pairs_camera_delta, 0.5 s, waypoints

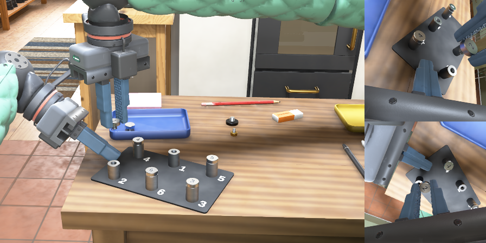R -106 -7 732, -1 90 43, 75 -28 60, 18. L -117 55 779, 79 60 12, 3 17 -99, 0. Camera 1227, 1 -90 -43

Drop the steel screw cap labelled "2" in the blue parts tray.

R: position x=+3 y=-52 z=+120 rotation rx=-0.7 ry=+48.2 rz=+22.6 grip=-18 | L: position x=+0 y=+4 z=+1 rotation rx=-0.2 ry=-0.2 rz=+0.3
